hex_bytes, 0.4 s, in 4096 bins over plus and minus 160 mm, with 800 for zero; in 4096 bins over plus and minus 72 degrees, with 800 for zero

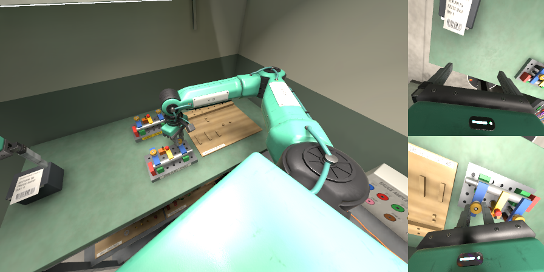R -113 479 395, 0 100 0, -52 0 -85, 26. L -510 347 161, 0 100 0, 77 0 64, 110. Base. Head -40 48. Camera 1440, 0 75 66, 100 0 0

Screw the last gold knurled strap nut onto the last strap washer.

8008007F4803801D90FFF800800800800800800000800800800800800
